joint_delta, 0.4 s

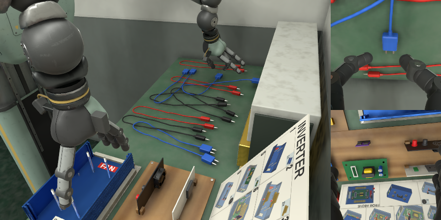R joints 123 50 -124 116 -74 15 62, 474 -281 215, 0 0 -100, 0 100 0, 126, tips 0 -75 145, 23 74 147, 0 74 147, -23 74 147. L joints 64 66 -76 96 -83 -32 109, 503 498 62, 13 33 -94, -98 18 -7, 35, tips 0 27 145, 23 -103 129, 0 -25 146, -23 -103 129. Torso joints 779. Base. Camera 759 -522 567, -38 73 -57, 91 42 -7

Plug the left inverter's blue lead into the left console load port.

R499500500500501499500500 L498496470484537498492499t500500500i500500500m500500500r500500500 B500500500
